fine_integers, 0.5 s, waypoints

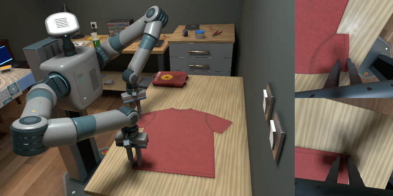R 516 -275 815, 0 0 -100, -98 -18 0, 23. L 365 49 815, 0 0 -100, -74 -68 0, 23. Base. Camera 916 -883 1572, -39 77 -51, 91 39 -10
51560,-27471,81450,-24179,20058,3,2304,36547,4895,81465,-28737,12654,-18,2258,0,0,0

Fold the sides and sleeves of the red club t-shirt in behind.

52126,-27311,81221,-24127,20016,124,1473,37084,5336,81304,-28726,12636,-22,1457,-5,10,-4
